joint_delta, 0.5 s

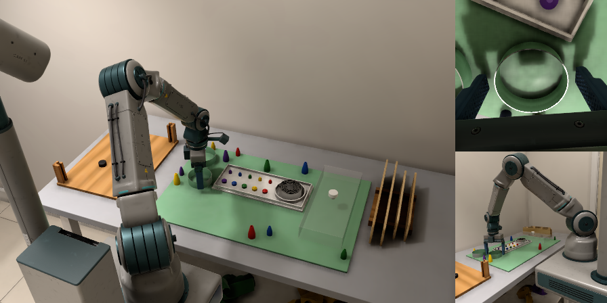R joints -40 43 -33 105 34 42 50, 545 135 33, 0 0 -100, -88 -48 0, 99. Torso joints 529. Base. Camera -516 -505 1026, 72 36 -59, 42 -90 -4

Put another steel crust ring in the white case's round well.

R498499498502501498500449 B500500500
